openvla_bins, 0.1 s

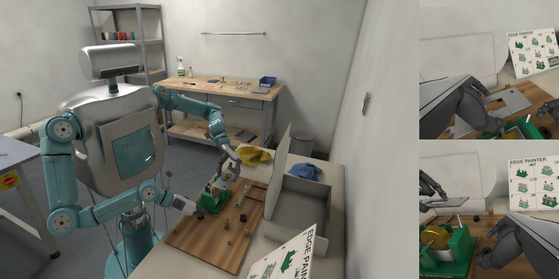R -39 278 925, 49 39 78, 74 29 -61, 29, tips 15 16 124, 15 77 126, 7 43 74. L 74 155 967, -25 96 -9, -89 -20 41, 36, tips 15 -11 124, 15 -80 125, 6 -45 63. Base. Camera 721, -2 -89 -45

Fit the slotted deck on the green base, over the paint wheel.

128 128 128 128 128 128 77 128 128 128 128 128 128 128 128 128 128 128 128 128 128 128 56 128 128 128 128 128 128 128 128 128 128 128 128
